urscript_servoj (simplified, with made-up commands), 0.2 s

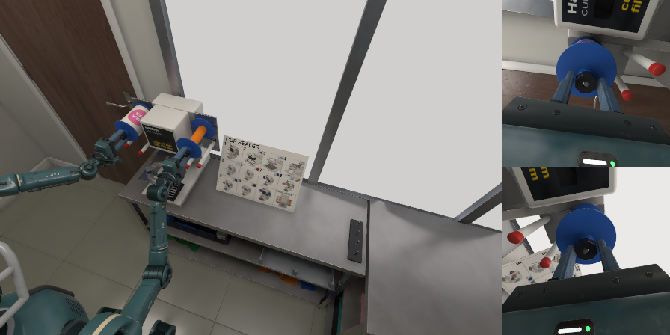R joints 49 -7 -10 84 -25 -46 106, 727 -153 315, 99 -10 0, 1 8 100, 40. L joints 113 24 -130 76 0 -39 -149, 759 154 315, 99 -10 0, 1 10 -100, 42. Torso joints 340. Base. Camera 88 -557 1077, 63 12 -76, 22 -98 3
right: servoj([0.8465, -0.1242, -0.1700, 1.4638, -0.4353, -0.8090, 1.8538])
right: rq_move(163)
left: servoj([1.9747, 0.4107, -2.2738, 1.3284, 0.0015, -0.6846, -2.6039])
left: rq_move(159)
set_torso([0.340])
set_base([0.000, 0.000, 0.0000])

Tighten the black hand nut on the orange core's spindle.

right: servoj([0.8485, -0.1238, -0.1709, 1.4639, -0.4317, -0.8143, 1.8505])
right: rq_move(141)
left: rq_move(143)
